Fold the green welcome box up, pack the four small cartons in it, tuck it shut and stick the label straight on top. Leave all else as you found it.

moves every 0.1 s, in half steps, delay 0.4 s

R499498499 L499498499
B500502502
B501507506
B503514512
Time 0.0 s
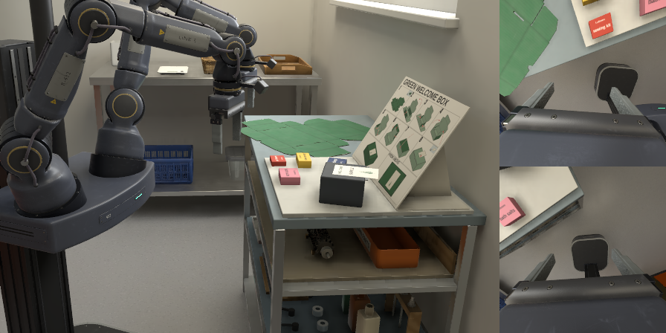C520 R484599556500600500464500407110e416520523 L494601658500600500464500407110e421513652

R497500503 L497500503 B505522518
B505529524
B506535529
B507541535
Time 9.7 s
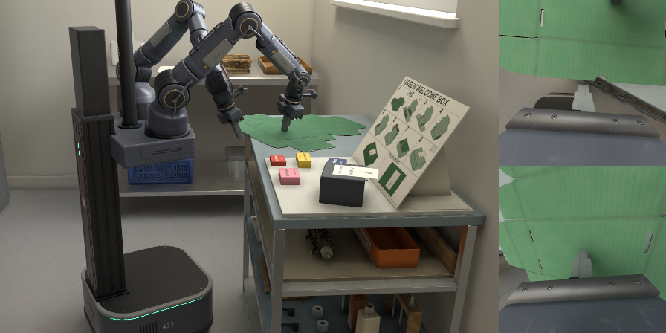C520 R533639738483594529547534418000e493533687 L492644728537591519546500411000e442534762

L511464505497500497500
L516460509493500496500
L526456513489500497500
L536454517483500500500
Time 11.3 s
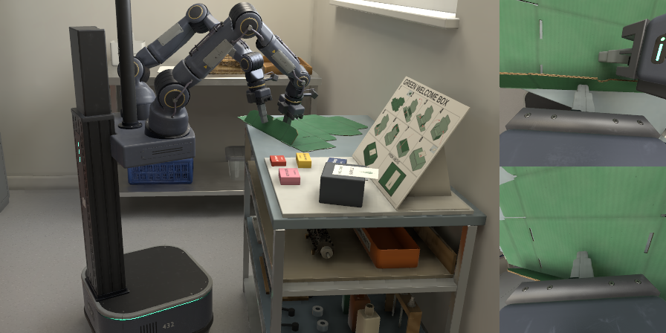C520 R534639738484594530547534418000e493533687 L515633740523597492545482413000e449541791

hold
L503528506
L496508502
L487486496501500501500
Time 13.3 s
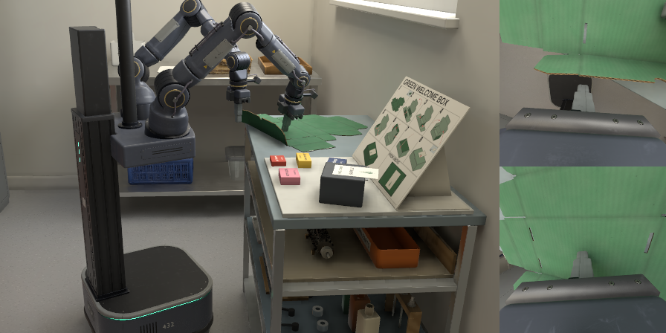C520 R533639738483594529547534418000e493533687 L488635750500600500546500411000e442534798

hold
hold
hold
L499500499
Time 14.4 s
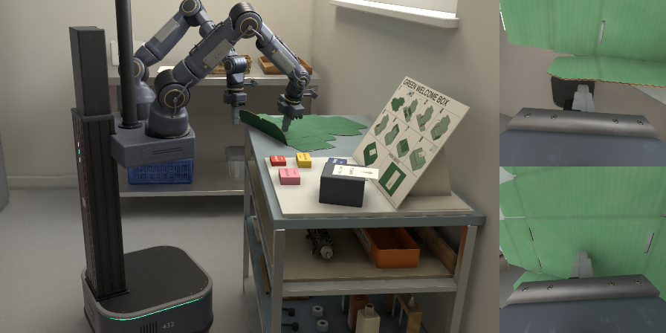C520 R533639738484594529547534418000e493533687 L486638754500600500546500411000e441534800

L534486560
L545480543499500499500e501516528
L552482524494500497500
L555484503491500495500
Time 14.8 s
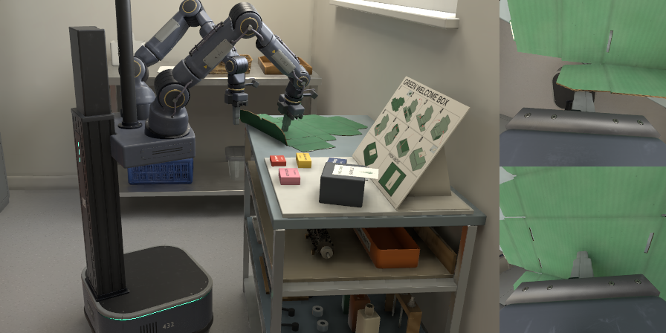C520 R533639738484594530547534418000e493533687 L487640760500600500545500411000e441535804

L558484486487500493500
L554486469487500493500
L550490456486500492500
L540494447486500492500
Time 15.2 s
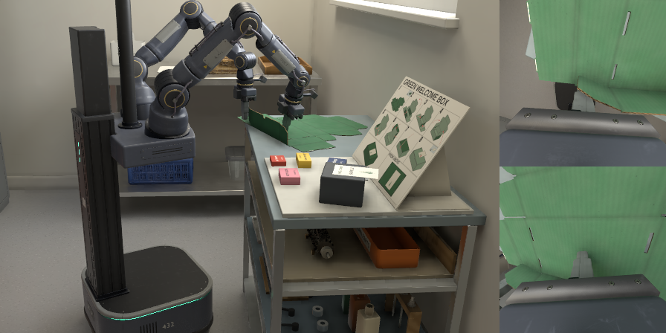C520 R533639738484594529547534418000e493533687 L497636770501600498545498411000e441538810

L528498444486500492500
L508504445
L490508449497500497500
L481508459
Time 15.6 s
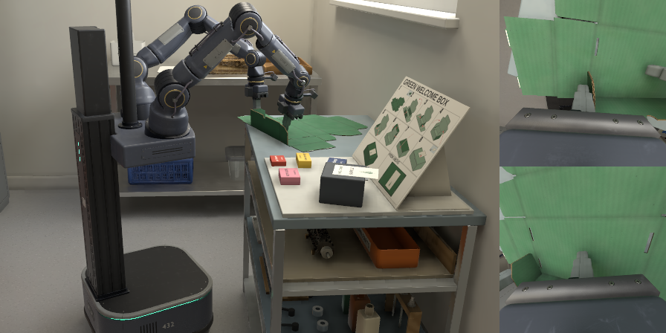C520 R533639738484594529547534418000e493533687 L509634764505599488544487411000e445543809

L478508474
L486504486
L493500496
L506494517e502510516
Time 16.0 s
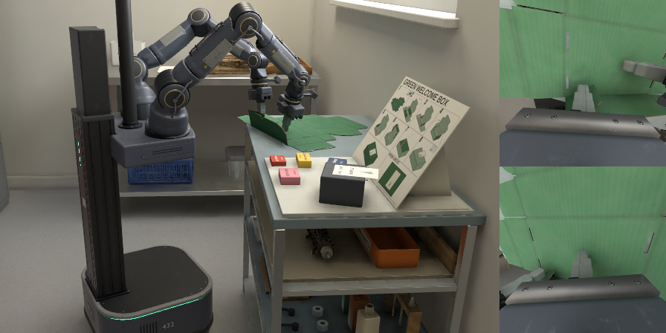C520 R533639738483594529547534418000e493533687 L512635752509598482544480412000e448545805

L515490536
L516488556503500503500
R494506500 L506488564507500504500
R494494500 L483494570511500505500
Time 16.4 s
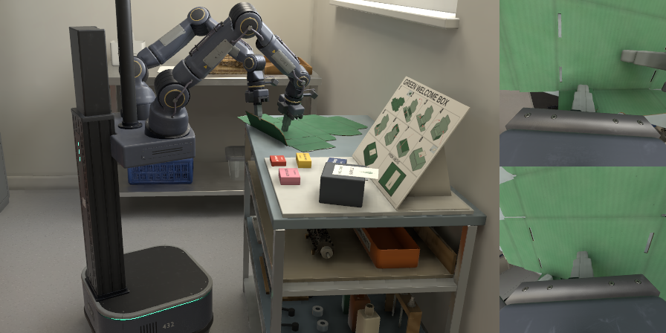C520 R533639738484594529547534418000e493533687 L509636749509598482544480412000e448544803

R500482500 L466498570516500507500
R526482505500504500500 L485496574516500507500
R551490510500508500500 L519492570511500505500
R560498510500508500500 L540494574510500507500
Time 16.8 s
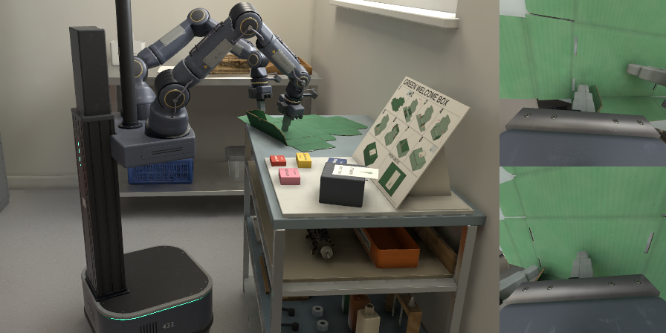C520 R533639738483594529547534418000e493533687 L512634759508598484544483412000e447545808

R554502510501506499500 L550494578511500505500
R531510505501504499500 L558498572e533546501
R507518501 L562502562504500501500e537556499
R497514500 L561506555
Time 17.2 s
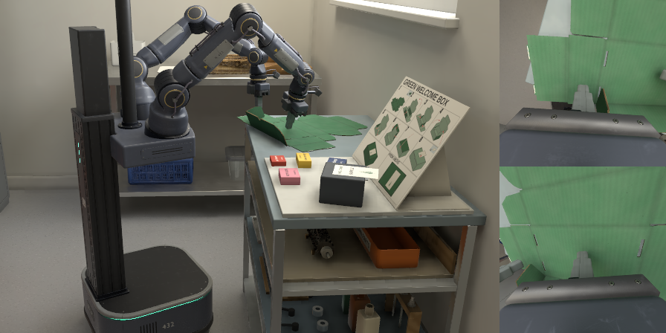C520 R539637739484594530544534417000e495535688 L510633775503600494545493411000e444543811

L552506541
L527504521
hold
hold
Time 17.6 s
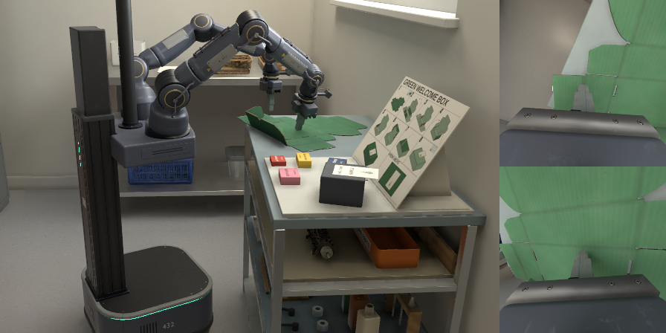C520 R547639740485594531542534416000e499539690 L523632791500600500545500411000e450552811

hold
hold
L500520500
L501538499
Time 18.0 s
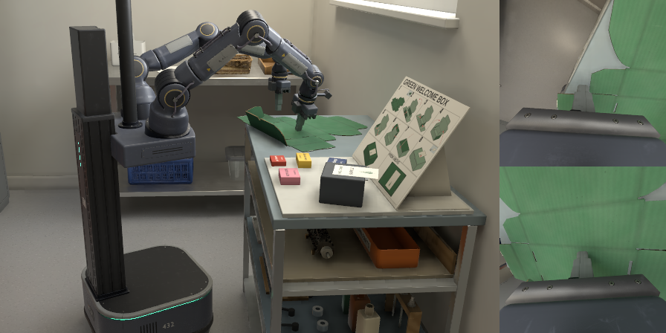C520 R547639740485594531542534416000e499539690 L531633796499600500545500410000e455559809

L500536497
L500520494
L503510489
L504502484
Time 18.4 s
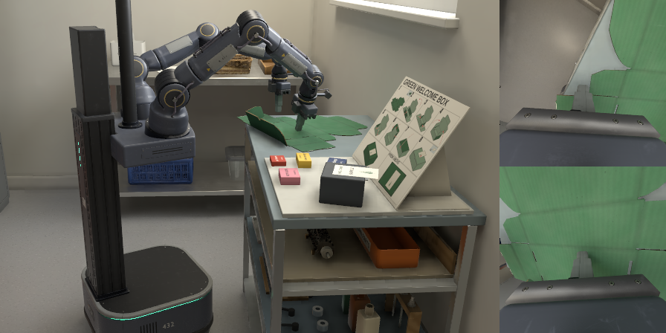C520 R547639740485594531542534416000e499539690 L531636796500600500545500411000e455559809

L504500487
R496506502 L501496493
R496506502 L501484493
L501472490
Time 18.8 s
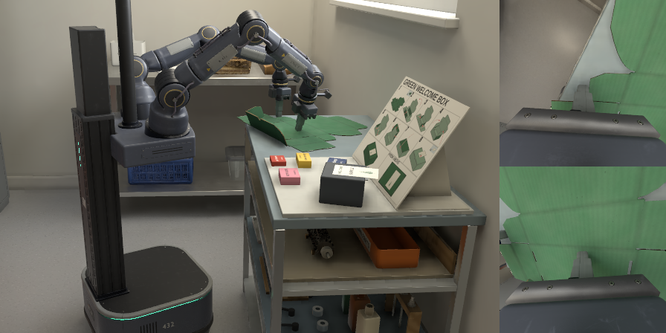C520 R547639740485594531542534416000e499539690 L532640795500600501545501411000e457562808

L504458484
L508450477
L513448466494502497500
L519456454490502496500
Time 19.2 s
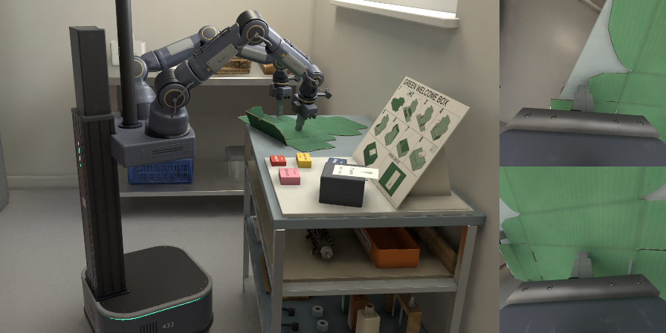C520 R547639740485594531542534416000e499539690 L532639794499600501545501411000e457562807

L523472441487500493500
L527494434483500492500
L528512438481500491500
L525524444480500489500
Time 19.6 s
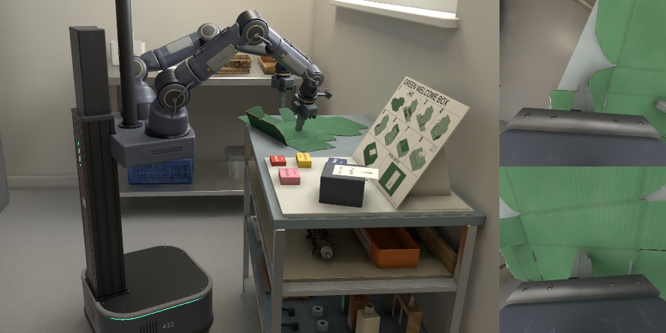C520 R547639740485594530542534416000e499539690 L534628790500600499544499410000e457559803

L520534453481500491500
L516542463486500492500
L511540474
L505534486497500497500
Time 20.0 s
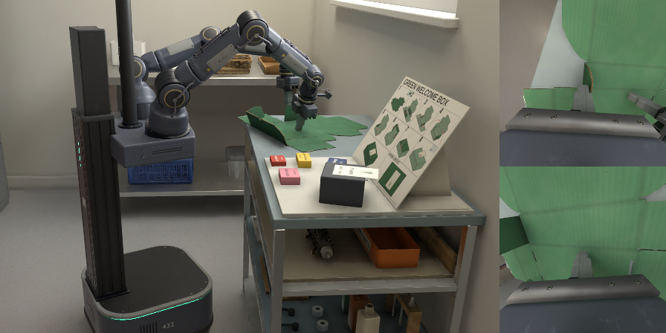C520 R547639740485594531542534416000e499539690 L540628776506599487544486411000e460562798

L503520494
L499510499
L499504501500500500500
L499502501
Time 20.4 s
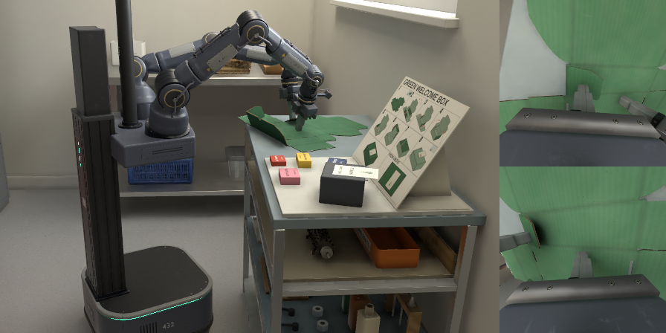C520 R547639740485594531542534416000e499539690 L544637769510597479543476413000e462568798

L494484506e499500507
L492464512
L485446527507500504500
R494502503 L478442540516500507500
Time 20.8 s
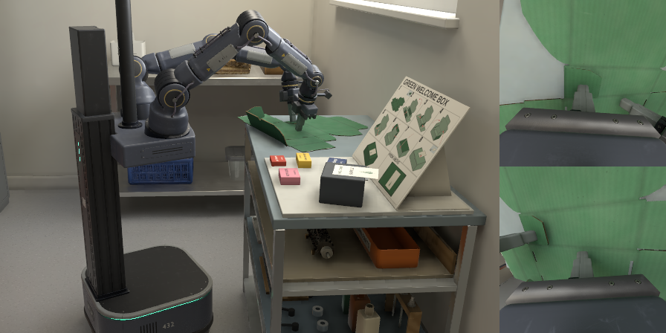C520 R547639740485594531542534416000e499539690 L544638768511597478543476413000e462569797

R494492503 L470452555520500508500
R497480500 L462470560519500509500
R512476481490500496500 L444490535517500508500
R530480460481500491500 L433508495513500507500
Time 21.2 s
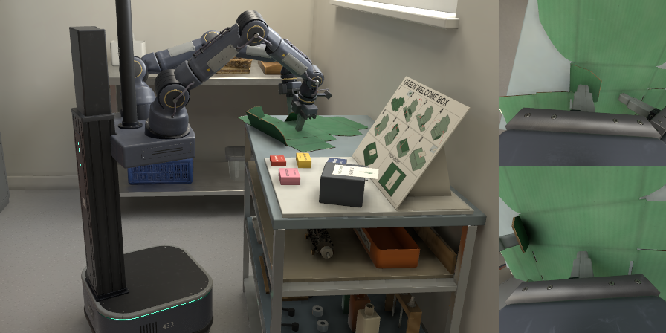C520 R547639740485594531542534416000e499539690 L542630772509598482543480412000e461566799

R544484445476500488500 L449516457499500501500
R552484434471500487500 L477516437484500493500
R556484429473500485500 L502514431476500488500e499510518
R559486426476500488500 L519514430471500487500
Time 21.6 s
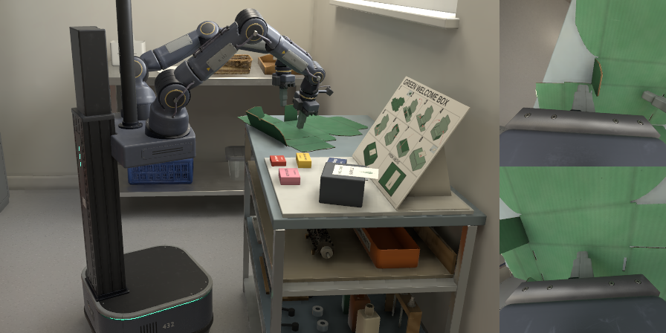C520 R549636737487596526542529414000e498538690 L533626781503600495544495410000e456557801

R560494425483500492500 L534520430471500487500
R558502428491500495500 L541524431476500488500
R551504435 L539528438486500492500
R540504449499500499500 L534532455
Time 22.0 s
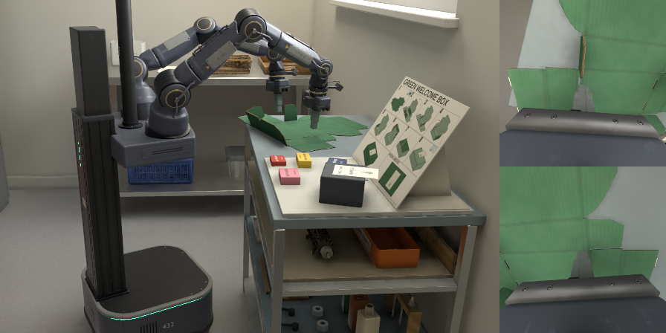C520 R561632722497600507544507411000e497538693 L530629767508598483544481412000e454553805

R521502473 L519530477499500499500
L503526494
L497514503
R497498500
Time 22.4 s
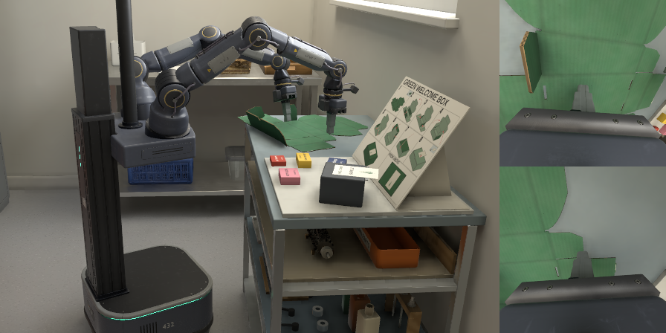C520 R574633707500600501544501410000e502544691 L539635753515594470542466416000e458561802

hold
hold
R497498503
hold
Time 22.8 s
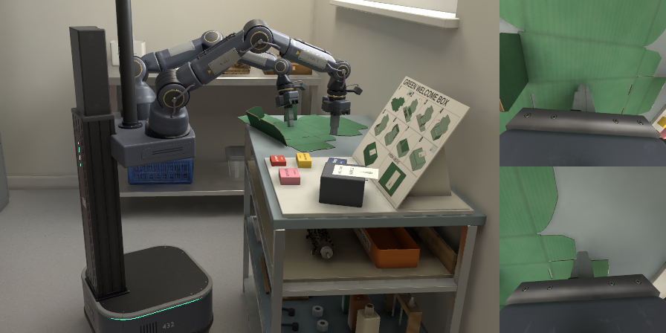C520 R575633705500600500544500410000e503546690 L541639751516594469542465416000e461566798

hold
hold
R497518500
R497536500
